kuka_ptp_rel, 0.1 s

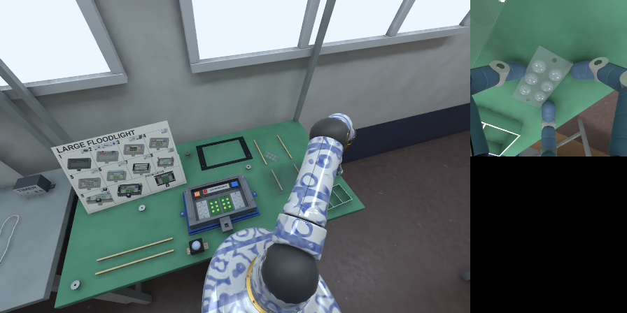R joints 40 69 -21 65 26 51 16, 434 -450 805, 0 2 -100, 16 -99 -2, 55, tips 0 -36 138, 30 18 137, -31 18 137. Torso joints 585. Base. Camera 13 129 1605, 61 -19 -77, -29 -96 0

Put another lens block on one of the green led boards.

GRIP(34.5)
